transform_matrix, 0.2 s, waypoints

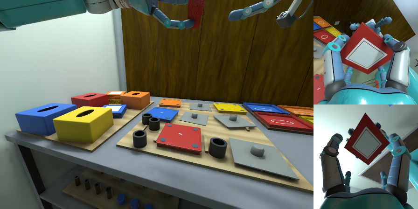R 450 -49 372, 1 100 0, -99 1 10, 126, tips 0 -70 123, 70 0 123, 0 70 123, -70 0 123. L 459 29 358, 0 -100 -9, -7 -9 99, 100, tips 0 57 125, 55 0 125, 0 -56 124, -55 0 125. Base. Head 14 18. Camera 168 23 218, 92 24 -31, 25 -97 0
right matrix: -0.102 -0.995 0.009 0.450 0.000 0.009 1.000 -0.049 -0.995 0.102 -0.001 0.372; gripper: 0.126; thumb: 0.000 -0.070 0.123; index: 0.070 0.000 0.123; middle: 0.000 0.070 0.123; ring: -0.070 0.000 0.123
left matrix: 0.997 -0.073 -0.004 0.459 -0.010 -0.088 -0.996 0.029 0.072 0.993 -0.088 0.358; gripper: 0.100; thumb: 0.000 0.057 0.125; index: 0.055 0.000 0.125; middle: 0.000 -0.056 0.124; ring: -0.055 0.000 0.125
base: 0.000 0.000 0.000
head: 0.253 0.311

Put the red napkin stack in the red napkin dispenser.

right matrix: -0.098 -0.995 0.010 0.450 0.007 0.009 1.000 -0.049 -0.995 0.098 0.006 0.372
left matrix: 0.996 -0.094 -0.003 0.450 -0.003 -0.004 -1.000 0.011 0.094 0.996 -0.004 0.373; gripper: 0.085; thumb: 0.000 0.050 0.125; index: 0.042 0.000 0.125; middle: 0.000 -0.042 0.125; ring: -0.042 0.000 0.125
